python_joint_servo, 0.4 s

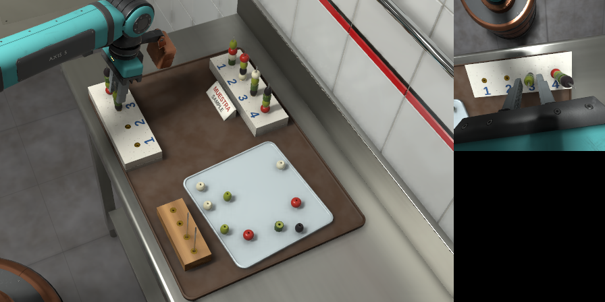R joints -2 0 98 3 94 13, 608 34 98, -21 4 -98, 18 98 0, 29. Camera 109 -810 1132, 44 42 -79, 74 -67 5
arm.servo_j([-0.043, -0.005, 1.706, 0.049, 1.647, 0.219])
arm.gripper.move(0.029)

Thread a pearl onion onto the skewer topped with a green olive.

arm.servo_j([0.002, 0.048, 1.597, 0.038, 1.705, 0.168])
